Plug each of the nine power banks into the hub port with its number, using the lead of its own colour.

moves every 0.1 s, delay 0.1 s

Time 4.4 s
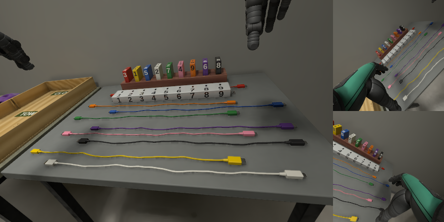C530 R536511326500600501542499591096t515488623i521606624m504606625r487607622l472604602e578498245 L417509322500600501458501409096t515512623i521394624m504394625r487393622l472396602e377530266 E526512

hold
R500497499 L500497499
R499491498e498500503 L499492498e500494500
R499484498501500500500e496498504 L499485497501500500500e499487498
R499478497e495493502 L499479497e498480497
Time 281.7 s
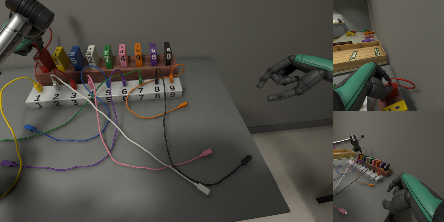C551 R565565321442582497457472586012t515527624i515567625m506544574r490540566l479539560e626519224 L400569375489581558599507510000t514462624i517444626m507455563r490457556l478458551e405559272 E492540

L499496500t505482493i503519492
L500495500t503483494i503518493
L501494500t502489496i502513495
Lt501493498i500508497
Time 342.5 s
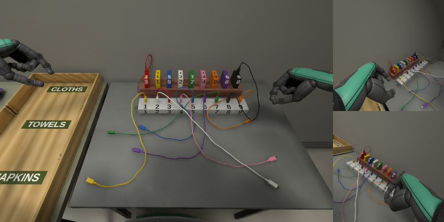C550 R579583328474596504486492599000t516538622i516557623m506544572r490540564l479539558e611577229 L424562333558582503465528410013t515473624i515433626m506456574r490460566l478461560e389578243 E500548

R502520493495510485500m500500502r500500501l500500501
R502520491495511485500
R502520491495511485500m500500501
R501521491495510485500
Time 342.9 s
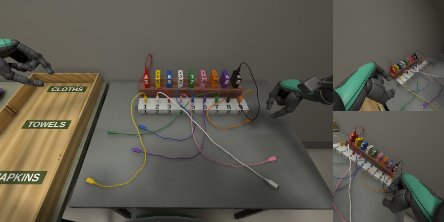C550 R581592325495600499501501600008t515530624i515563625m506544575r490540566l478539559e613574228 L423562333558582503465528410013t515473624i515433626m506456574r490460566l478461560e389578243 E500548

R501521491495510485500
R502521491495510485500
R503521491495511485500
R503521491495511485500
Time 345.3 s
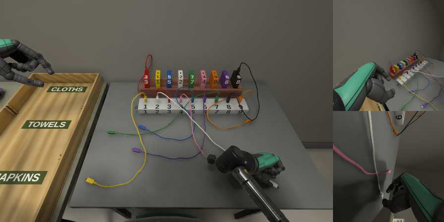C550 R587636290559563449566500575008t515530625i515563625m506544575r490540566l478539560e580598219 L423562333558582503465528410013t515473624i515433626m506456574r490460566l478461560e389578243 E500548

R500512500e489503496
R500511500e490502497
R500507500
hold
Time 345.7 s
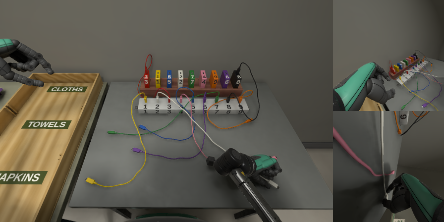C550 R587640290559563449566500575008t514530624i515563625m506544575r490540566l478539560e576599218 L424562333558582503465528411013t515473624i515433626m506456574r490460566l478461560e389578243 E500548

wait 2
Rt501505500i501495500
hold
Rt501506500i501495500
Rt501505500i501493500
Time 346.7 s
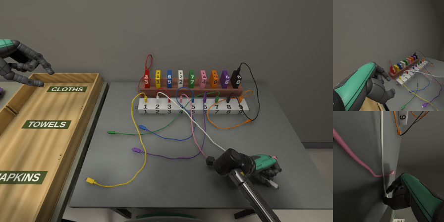C550 R587640290559563449566499575002t515535625i515561627m506544574r490540566l478539560e576600218 L424562333558582503465528410013t515473624i515433626m506456574r490460566l478461560e389578243 E500548

Rt501510496i502487495m500500497l501501497
Rt501510497i502485496m500500497r500500497
R500499499m500500497r500500497l501500498e496501498
R500493499m500500497r500500497l500500498e490502495
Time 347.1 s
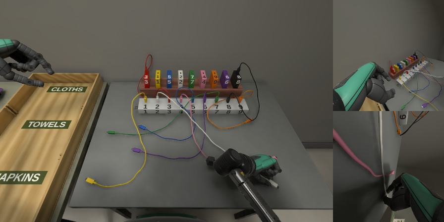C550 R587640290559563449566499575001t515537624i515561626m506544570r490540562l479540556e575600218 L424562333558582503465528410013t515473624i515433626m506456574r490460566l478461560e389578243 E500548

R500487499e486503493
R500483500t501509498i501491497m500500497r500500497l500500498e485502494
R500486500t501506499i501494498m500500497r500501498l500501498e488502496
Rt501507498
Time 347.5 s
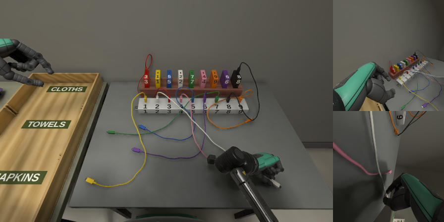C550 R587635290558563449566500575002t514535625i516559626m507544567r490540559l479540554e570601215 L423562333558582503465528411013t515473624i515433626m506456574r490460566l478461560e389578243 E500548

Rm500500499r499502500l500501500
R500500500m500500501l500500501
hold
R500495500t502511497i502489497
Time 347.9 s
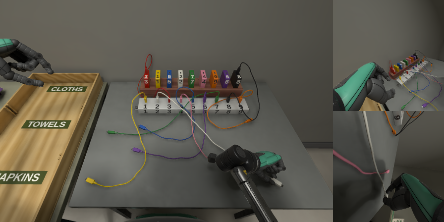C550 R587634290558563449566500575002t515535625i516560626m507544566r490542559l478541553e569601215 L423562333558582503465528410013t515473624i515433626m506456574r490460566l478461560e389578243 E500548

R499488501t502513496i502487496m500500499r500500499l500500499e496500500
R495479506501499502500i502486495m500501497r500501498l500501498e492502504
R488470514502498504500t501513496m500500497
R480468524504496507500m500500498r500501498
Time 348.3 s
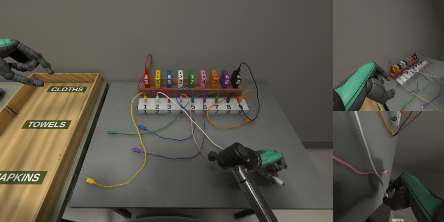C550 R586630291558564450565500576001t515536625i516559626m507544565r490542558l478541553e568601215 L423562333558582503465528411013t515473624i515433626m506456574r490460566l478461560e389578243 E500548

R474472532505494509500
R471478535505493511500
R470480536506492511500
R470480536506492511500
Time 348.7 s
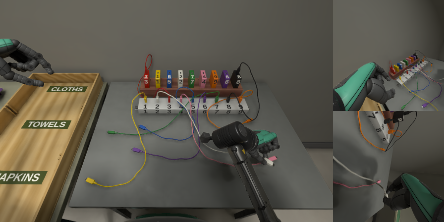C550 R576618303553574458559503581001t515535625i516559626m507544564r490543556l478542552e563603226 L424562333558582503465528410013t515473624i515433626m506456574r490460566l478461560e389578243 E500548

R470480536506492511500
R470480536506493511500
R471479536506493511500
R471479536506492511500
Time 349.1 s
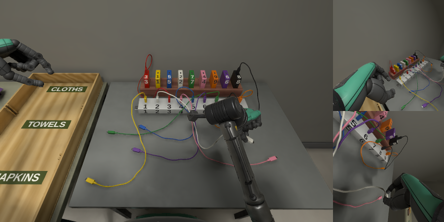C550 R564611319545584471549504587001t515535625i516559626m507544564r490543556l478542552e555604239 L424562333558582503465528410013t515473624i515433626m506456574r490460566l478461560e389578243 E500548

R471480536506492512500e490493531
R470481536506493512500t503517494i503485494m500501499l500500499e500491534
R471480536506493511500t503519493i503482493e502489534
R472480536506492511500t503521492i503480492e502488532
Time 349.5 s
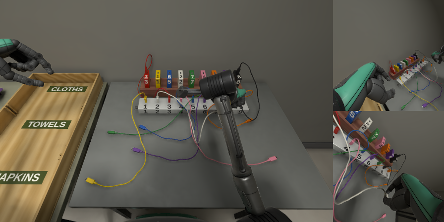C550 R550602337532593484538503593001t515536625i516559626m507545563r490543556l478542551e551599256 L424562333558582503465528410013t515473624i515433626m506456574r490460566l478461560e389578243 E500548

R472480536506492512500t503523491i504478491e500487530
R472481536507493512500t504526489i505475489e501486529
R472482537507493512500t504527489i504474489e508484530
R474484539506493512500i501474488e516481531
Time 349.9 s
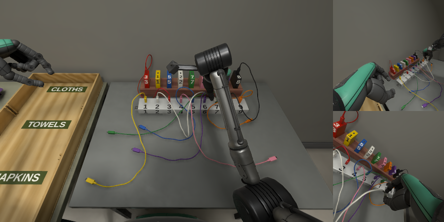C550 R539594350520598493528501596000t514537624i519559626m507545563r490543556l478542551e551595266 L424562333558582503465528410013t515473624i515433626m506456574r490460566l478461560e389578243 E500548

R476486541506493512500t507526489e519478531
R478489543506493512500e520477529
R481491545506492512500e520475527
R483493546506492512500e520473525
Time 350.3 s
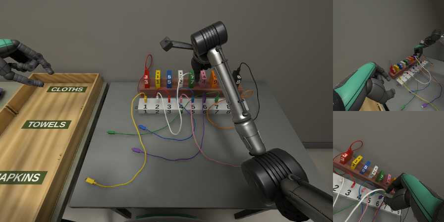C550 R528588368504600503518496598001t514537624i516559626m507545563r490543556l478542551e558586279 L423562333558582503465528410013t515473624i515433626m506456574r490460566l478461560e389578243 E500548

R485495548507493512500e518471524
R488499549507494512500e515470522
R489501549506493512500e510469521
R492508545506494511500e503474516
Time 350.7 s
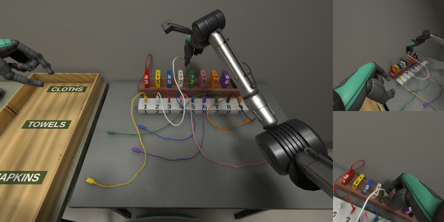C550 R520586390486598512507489599001t515537624i516559626m507545563r490543556l478542551e565570292 L424562333558582503465528410013t515473624i515433626m506456574r490460566l478461560e389578243 E500548

R494519537505495509500e494486510
R496529525504497507500e490497503
R498536512503498504500
R500534504
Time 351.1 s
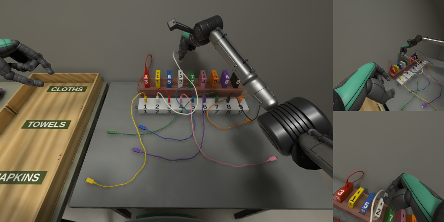C550 R516594404474595516502484599001t515537624i516559626m507545563r490543556l478542551e562566294 L424562333558582503465528410013t515473624i515433626m506456574r490460566l478461560e389578243 E500548

R501529500501500501500
R501518500t505519493i503480492
R501509500t504512496i501487496
hold
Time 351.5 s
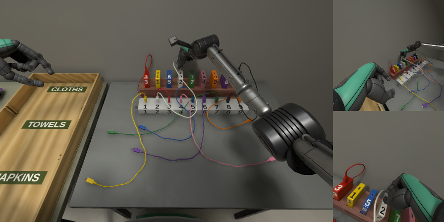C550 R516603405473595517501483598001t515537624i516559626m507545563r490543556l478542551e561569293 L423562333558582503465528410013t515473624i515433626m506456574r490460566l478461560e389578243 E500548

hold
Rt501512496
hold
hold
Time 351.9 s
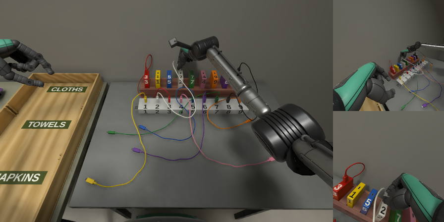C550 R516604405473595517502483598001t517536624i515560626m507545562r490543556l478542551e561569293 L424562333558582503465528410013t515473624i515433626m506456574r490460566l478461560e389578243 E500548

hold
hold
R501502499502498500500
R502503498505496500500t500511497i502487496
R502504498506495499500t500510497
